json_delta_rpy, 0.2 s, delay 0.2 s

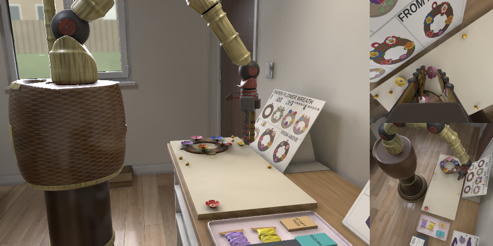R 680 -161 96, 1 0 -100, -72 -70 -1, 33. Base. Camera -34 -1180 445, 38 90 -22, 92 -39 -2

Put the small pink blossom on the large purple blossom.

{"arm": {"position": {"x": -31.9, "y": 36.6, "z": 0.3}, "rotation": {"roll": -0.2, "pitch": 0.1, "yaw": -2.2}, "grip": 0.24}}
